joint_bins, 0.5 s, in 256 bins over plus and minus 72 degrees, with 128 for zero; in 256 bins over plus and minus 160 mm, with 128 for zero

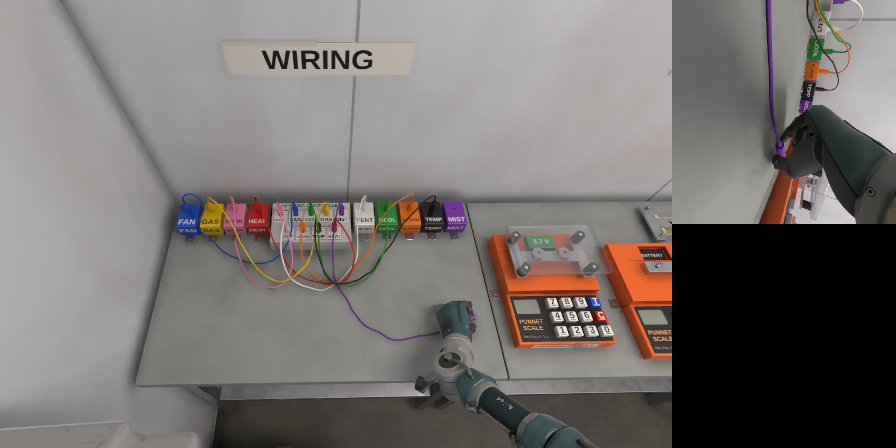R joints 79 91 -128 112 -24 -45 60, 422 -503 11, 31 -72 -62, 92 39 0, 12, tips 14 27 124, 15 65 125, 6 43 74, -10 40 66, -22 39 59. Torso joints 688. Base. Camera 114 -176 910, 54 -2 -84, -2 -100 1

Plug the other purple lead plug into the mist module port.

128 129 128 128 128 129 127 12 127 132 128 128 123 128 128 128 128 128 128 128 128 128 128 128 128 128 128
